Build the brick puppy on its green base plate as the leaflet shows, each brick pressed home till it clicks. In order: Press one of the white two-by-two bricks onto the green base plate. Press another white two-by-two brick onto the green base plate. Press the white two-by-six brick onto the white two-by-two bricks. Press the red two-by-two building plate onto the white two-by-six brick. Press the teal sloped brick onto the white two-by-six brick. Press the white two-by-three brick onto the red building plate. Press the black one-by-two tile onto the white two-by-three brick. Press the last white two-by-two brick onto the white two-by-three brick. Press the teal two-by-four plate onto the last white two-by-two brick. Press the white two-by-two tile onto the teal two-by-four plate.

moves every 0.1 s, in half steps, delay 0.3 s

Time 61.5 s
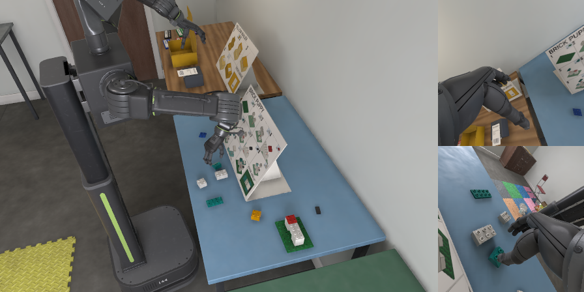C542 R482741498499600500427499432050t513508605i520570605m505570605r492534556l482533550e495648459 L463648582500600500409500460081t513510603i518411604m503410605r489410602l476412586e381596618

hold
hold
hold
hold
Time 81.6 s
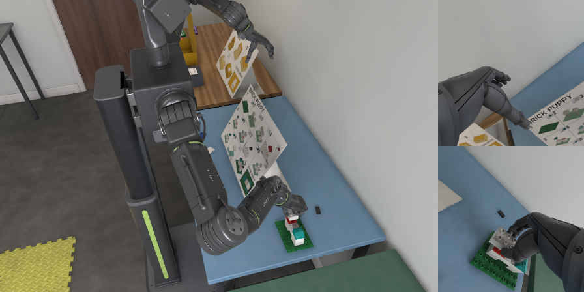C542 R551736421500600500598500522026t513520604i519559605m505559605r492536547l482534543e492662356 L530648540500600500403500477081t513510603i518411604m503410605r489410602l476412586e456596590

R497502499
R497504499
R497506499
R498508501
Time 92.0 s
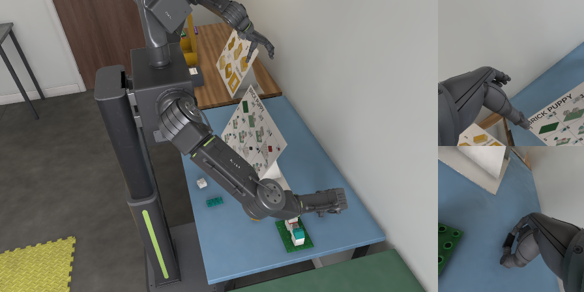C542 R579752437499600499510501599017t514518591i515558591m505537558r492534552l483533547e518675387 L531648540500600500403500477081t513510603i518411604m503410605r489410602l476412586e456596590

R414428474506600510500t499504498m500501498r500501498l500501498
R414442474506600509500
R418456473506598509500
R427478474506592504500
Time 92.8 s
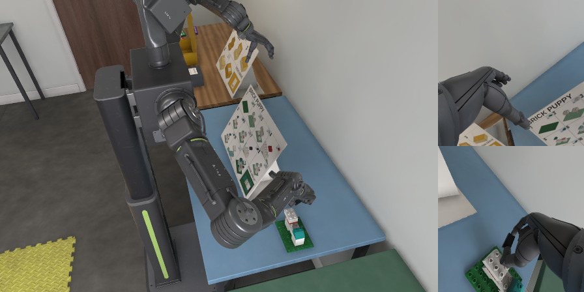C542 R555731428490599504589507545017t514519591i515558592m505538554r492534549l482534544e499658358 L530648540500600500403500477081t513510603i518411604m503410605r489410602l476412586e456596590

R495516498
hold
hold
hold
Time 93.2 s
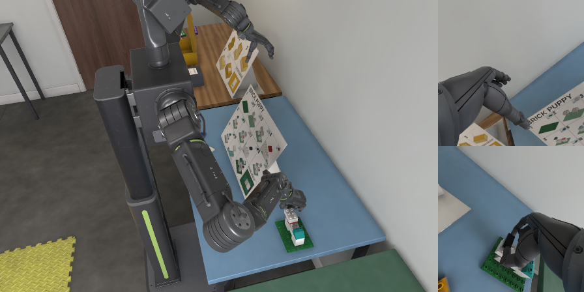C542 R550734426491599509597507523017t513519591i515558592m505538554r492535548l482535543e496660357 L530648540500600500403500477081t513510603i518411604m503410605r489410602l476412586e456596590

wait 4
R496498502
hold
hold
hold
R499502498499504507500
R498504496496506512500
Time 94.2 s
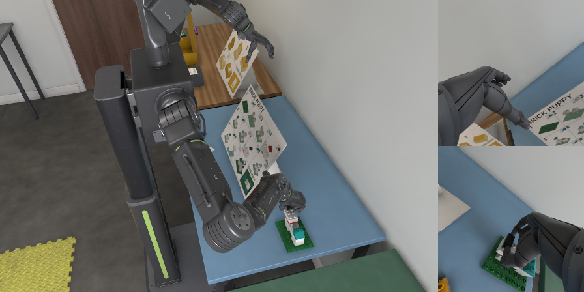C542 R550735426491599509597507522017t513519591i515558592m505538554r492535548l482535543e495660357 L530648540500600500403500477081t513510603i518411604m503410605r489410602l476412586e456596590

R497504497
R497502497499502507500
R497504499
R497506499
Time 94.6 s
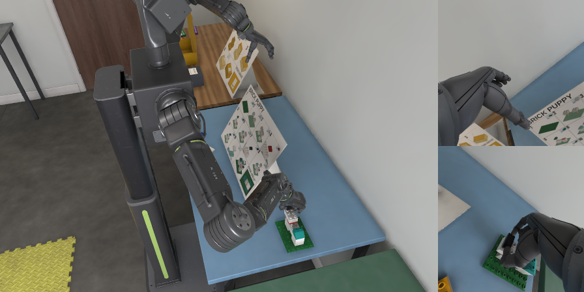C542 R550736426487599508597511520017t513519591i515558592m505538554r492535548l482535543e496661357 L530648540500600500403500477081t513510603i518411604m503410605r489410602l476412586e456596590

R497508499
R497508499
hold
R498502501
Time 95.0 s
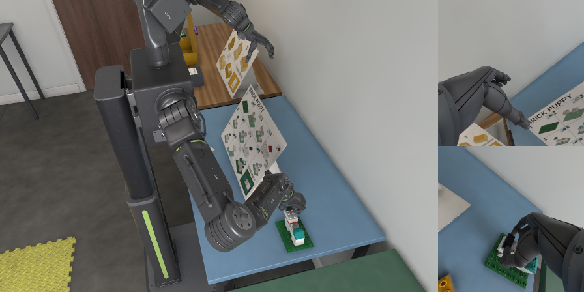C542 R549736426485599508597513519017t513519591i515558592m505538554r492535548l482535543e496661358 L530648540500600500403500477081t513510603i518411604m503410605r489410602l476412586e456596590

hold
hold
R498502501t501506497i501492497
Rt501509496i501489496r500501500
R498506501m500500499
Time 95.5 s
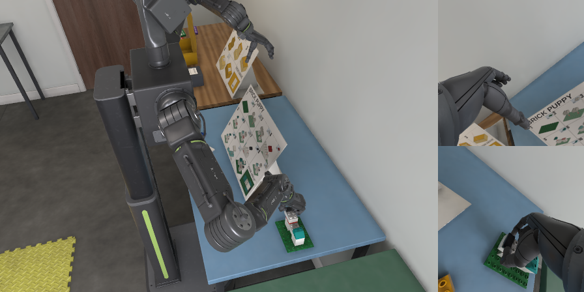C542 R549737425485599508597513519017t513519591i514558592m505538554r492535548l482535543e496662358 L530648540500600500403500477081t513510603i518411604m503410605r489410602l476412586e456596590

R498508501i502489496
R498510501r500500499
R498510501
R498508501
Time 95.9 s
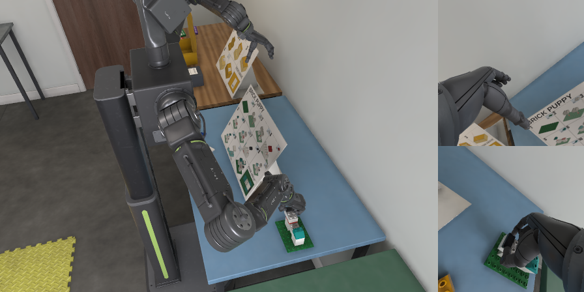C542 R549737426485599508597513519017t514519591i514558592m505538553r492536548l482535543e496662358 L530648540500600500403500477081t513510603i518411604m503410605r489410602l476412586e456596590

R498508501
hold
hold
R498504501t500505498i500495498
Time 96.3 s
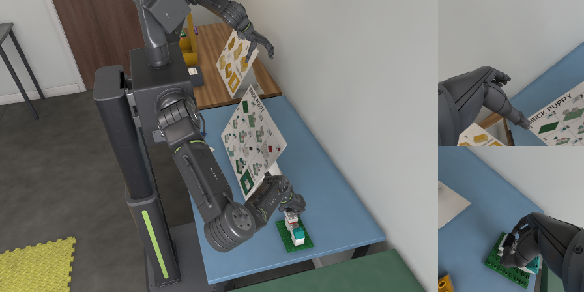C542 R549738425485599508597513519017t514519591i515558591m505538553r492536547l482535543e496662358 L530648540500600500403500477081t513510603i518411604m503410605r489410602l476412586e456596590

R498502501t500500501i500499500
R498500501t500499500i500501500
R498498501t500498500i500502500
Rt500497500i500503500
R497496499t500496500i500503500
R497486499t499494500i499506500m500499503r500500502l500500502
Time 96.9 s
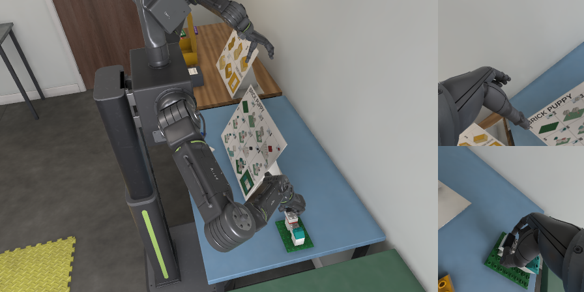C542 R549738426485599508597513519018t514518591i514559591m505538553r492536547l482535543e496662358 L531648540500600500403500477081t513510603i518411604m503410605r489410602l476412586e456596590

R497474499499500498500t499496500m500499506r500499503l500499503
R496460502491500484500i499504500m500499507r500498506l500498505
R494452502484500470500m500500505
R494454502486500471500m500500504r500500503l500500503
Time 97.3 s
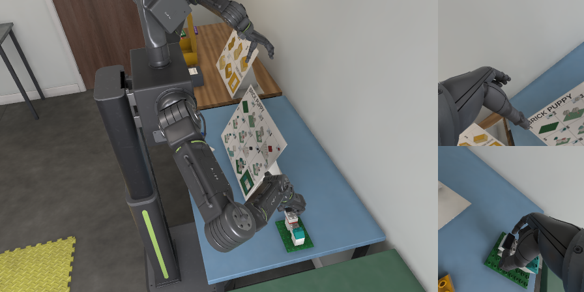C542 R549737426485599508597513519025t513513591i514564591m505537554r492536548l482535544e496662358 L530648540500600500403500477081t513510603i518411604m503410605r489410602l476412586e456596590

R494460502r500500503l501500501
R498474501496500491500r500500502l501500501
R498486501l500500501
Rr500500501l500500501
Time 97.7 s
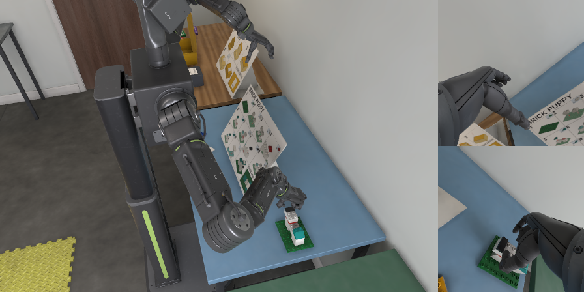C542 R549731425497600501598502519027t513512591i513566591m505536561r492534553l482533548e495660357 L530648540500600500403500477081t513510603i518411604m503410605r489410602l476412586e456596590

Rl500500501
hold
hold
Rt500500501i500501502m500500501
Rt501497506i500506508m499501510
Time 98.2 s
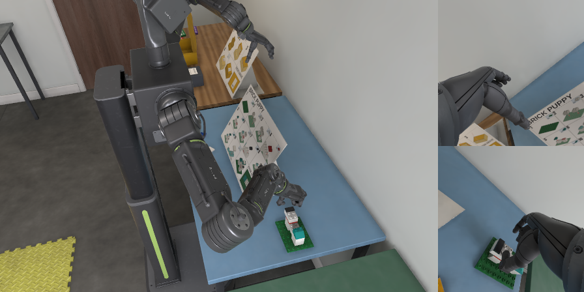C542 R549728426500600500598500519027t513512591i513566591m505536562r492534555l482533550e495659356 L530648540500600500403500477081t513510603i518411604m503410605r489410602l476412586e456596590

Rt501489512i502514512m499509527
Rt500482511i503519510m499533539
Rt500482506i506515505m501550532
Rt500489502i505507501m501539517
Rt500495500i504502500m501523502
Rt499498500m500510500
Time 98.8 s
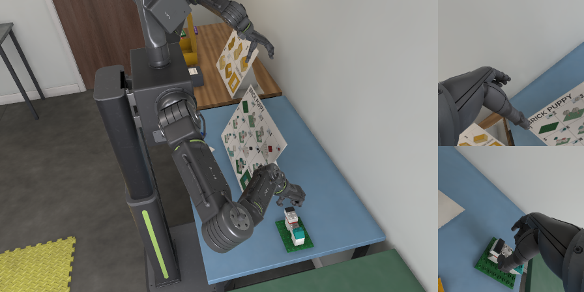C542 R549728426500600500598500519049t514502602i514581604m504544589r492534555l482533550e495659356 L530648540500600500403500477081t513510603i518411604m503410605r489410602l476412586e456596590

hold
Rm500504500
hold
R484500502500494500500t500505501i500495501m500494500
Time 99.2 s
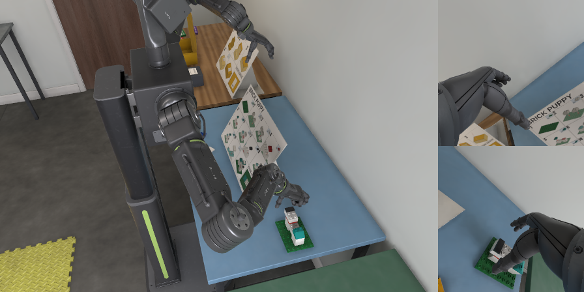C542 R549728426500600500598500519081t513491604i520589604m505586605r492534555l482533550e495659356 L530648540500600500403500477081t513510603i518411604m503410605r489410602l476412586e456596590

R457504506500482500500t500511501i500489501m500488500
R420510515500464500500t500512501i500488501m500488500
R382518524500446500500t500512500i500489500m500488500
R356522534500432500500t500511500i500490500m500489500
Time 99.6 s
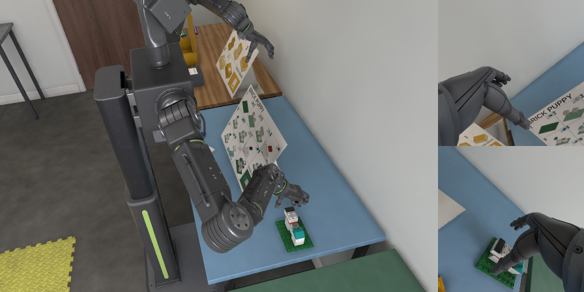C542 R548728426500600500598500521081t513492604i520586605m505586605r492534555l482533550e495659356 L531648540500600500403500477081t513510603i518411604m503410605r489410602l476412586e456596590

R339522546500422500500t500505500i500498500m500497500
R336522558501416502500t500503500i500500499m500499500
R338520570501412502500i500501500m501500500e493518503
R344516585503406501500t500508500i500496500m500495500r500500499
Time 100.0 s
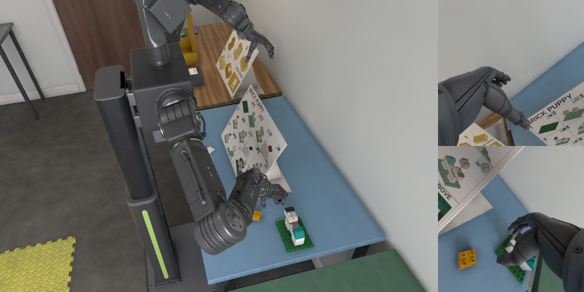C542 R531731430500600500588500548052t513507605i520572606m505571605r492534555l482533550e491656353 L530648540500600500403500477081t513510603i518411604m503410605r489410602l476412586e456596590

R354512598503402501500t500502500i500497500m500498500r499500500
R362510612503400501500t500504500i500497500m500498500
R368508621501398502500t500498500
R371506623501396502500
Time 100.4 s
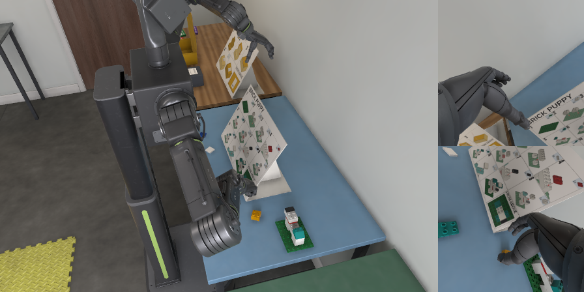C542 R506734441500600500556500583047t513511605i520571605m505569605r492534555l482533550e489658353 L530648540500600500403500477081t513510603i518411604m503410605r489410602l476412586e456596590

R373504623501394502500
R382510613501400502500e576592633
R393522597500410500500e570578636
R415534573500430500500
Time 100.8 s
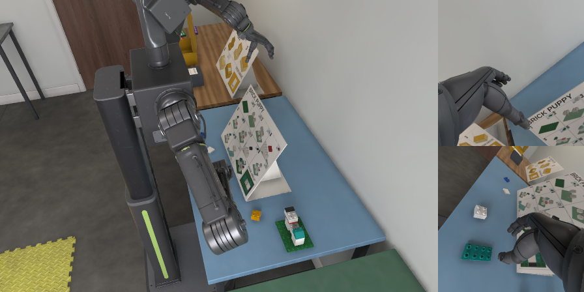C542 R485736459500600500505500600046t513511605i520569605m505569605r491534555l482533550e493672362 L530648540500600500403500477081t513510603i518411604m503410605r489410602l476412586e456596590

R443542547500454500500
R469538524501474502500
hold
hold
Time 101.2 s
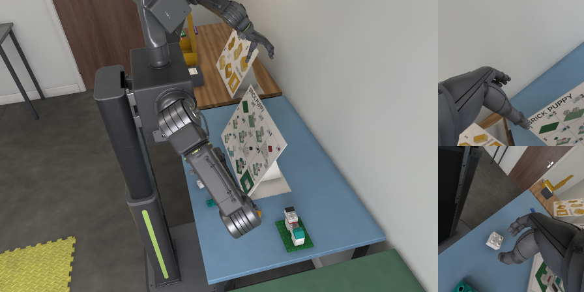C542 R470740474500600500460500592046t513510605i520569605m505569605r491534555l482533550e503686382 L531648540500600500403500476081t513510603i518411604m503410605r489410602l476412586e456596590

hold
R498502501
hold
hold
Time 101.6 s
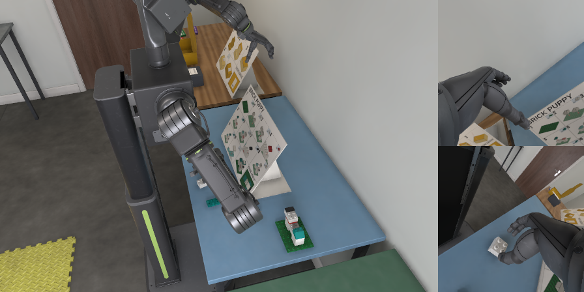C542 R467744476500600500453500588046t513510605i520569605m505569605r491534555l482533550e505689388 L530648540500600500403500477081t513510603i518411604m503410605r489410602l476412586e456596590

R498516496
R500530494t500502500i500498500m500498500
R500538494t500505500i500497500m500497500
R498536496t500502500i500498500m500498500
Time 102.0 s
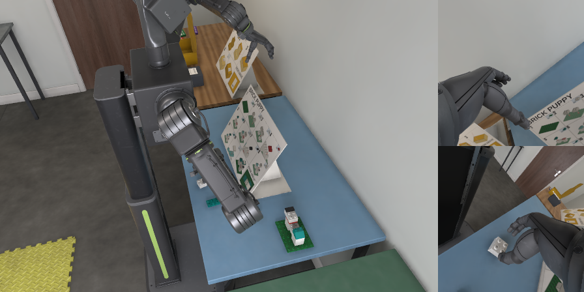C542 R467744476499600500453500588046t513510605i520569605m505569605r491534555l482533550e505689388 L530648540500600500403500477081t513510603i518411604m503410605r489410602l476412586e456596590

R497526499t500505500i500495500m500495500
R497518499t500504500i500495500m500495500
Rt500504500i500495500m500495500
Rt500504500i500495500m500495500
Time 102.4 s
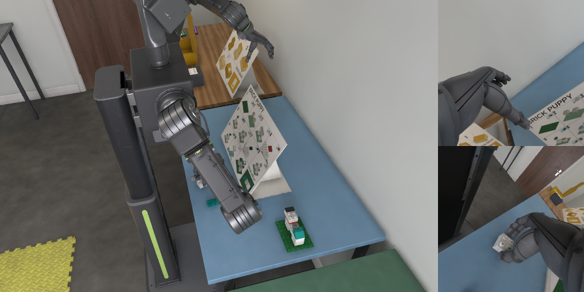C542 R467750476499600500453500588041t513513605i520567605m505566605r491534555l482533550e504689388 L530648540500600500403500477081t513510603i518411604m503410605r489410602l476412586e456596590

Rt500504500i500495500m500495500
Rt500504500i500495500m500495500
Rt500502499i500499499m500499499
R501496497500502500500t501514497i499494499m500494498r501500499l500500499
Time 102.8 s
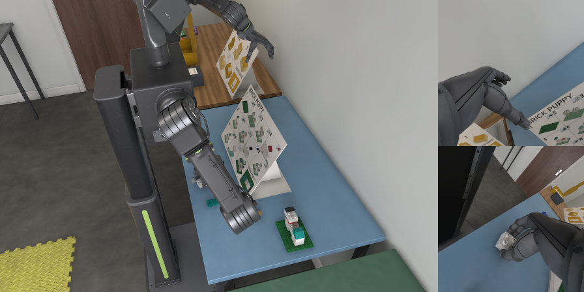C542 R467751476499600500453500588030t513517605i520560605m505560605r491534555l482533550e504690388 L530648540500600500403500477081t513510603i518411604m503410605r489410602l476412586e456596590

R508478493500510500500t502525492i499489497m499490496r501500497l500500498
R520456485500520500500t503530489i498486496m499486495l501500498
R550440465500540500500i498485495m499486494l501500498
R581432444499556498500i498484495m500485494r500500498l501501498
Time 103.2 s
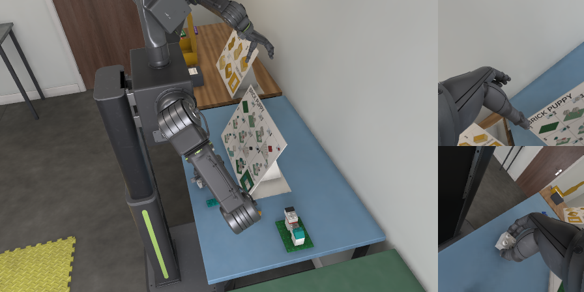C542 R467751476499600500454500589028t513519604i520559605m506559605r492534555l482533549e504690388 L530648540500600500403500477081t513510603i518411604m503410605r489410602l476412586e456596590

R607436422500570500500r500500498
R622440412500578500500t502528489r499500498l500500498
R630446406499584498500
R633450403499588498500r500500498l500500498
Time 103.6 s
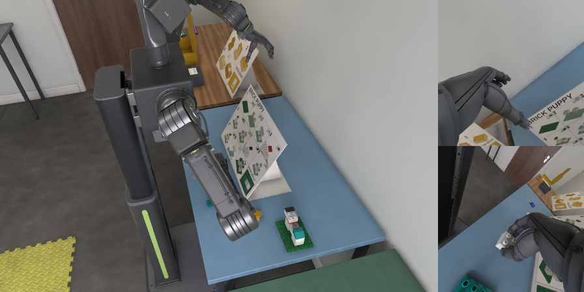C542 R476742470499600500474500597026t513520604i520559605m505558605r492534552l483534547e501685380 L530648540500600500403500477081t513510603i518411604m503410605r489410602l476412586e456596590

R635454402499592498500
R634458400499596498500
R637462401499598498500r500501498l500501498
R637464401499598498500
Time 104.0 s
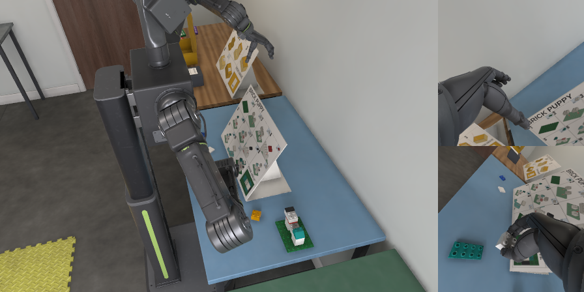C542 R496734456499600500519500598026t513520604i520558605m506559605r492534550l482534545e496671363 L530648540500600500403500477081t513510603i518411604m503410605r489410602l476412586e456596590

R640468402499596498500
R643472405501592497500
R644480407498588496500t503529489r499501499
R640488413498580496500
